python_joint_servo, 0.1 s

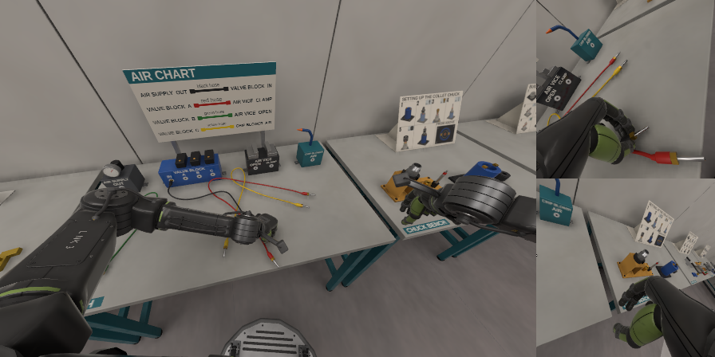R joints 108 83 -113 131 -130 78 -97, 409 -372 202, 1 0 -100, 87 -50 1, 28, tips 15 25 124, 24 68 126, 6 68 125, -10 40 66, -22 39 60. L joints 69 28 -106 110 27 -61 76, 417 20 15, -3 3 -100, -89 45 4, 8, tips 15 -34 124, 24 -56 126, 5 -57 125, -10 -40 63, -21 -39 56. Torso joints 457. Base. Camera 104 2 629, 71 4 -70, 5 -100 0
right.servo_j([1.879, 1.456, -1.968, 2.288, -2.261, 1.358, -1.685])
right.gripper.move(0.028)
right.move_thumb(0.015, 0.025, 0.124)
right.move_index(0.024, 0.068, 0.126)
right.move_middle(0.006, 0.068, 0.125)
right.move_ring(-0.010, 0.040, 0.066)
right.move_little(-0.022, 0.039, 0.060)
left.servo_j([1.211, 0.495, -1.850, 1.918, 0.480, -1.060, 1.319])
left.gripper.move(0.008)
left.move_thumb(0.015, -0.034, 0.124)
left.move_index(0.024, -0.056, 0.126)
left.move_middle(0.005, -0.057, 0.125)
left.move_ring(-0.010, -0.040, 0.063)
left.move_little(-0.021, -0.039, 0.056)
torso.move(0.457)
base.move(0.000, 0.000, 0.000)

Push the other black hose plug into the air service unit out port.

right.move_ring(-0.010, 0.040, 0.065)
left.servo_j([1.218, 0.496, -1.847, 1.923, 0.489, -1.063, 1.315])
left.gripper.move(0.000)
left.move_thumb(0.018, -0.062, 0.112)
left.move_index(0.021, -0.041, 0.120)
left.move_middle(0.005, -0.045, 0.119)
left.move_ring(-0.010, -0.040, 0.060)
left.move_little(-0.020, -0.040, 0.054)
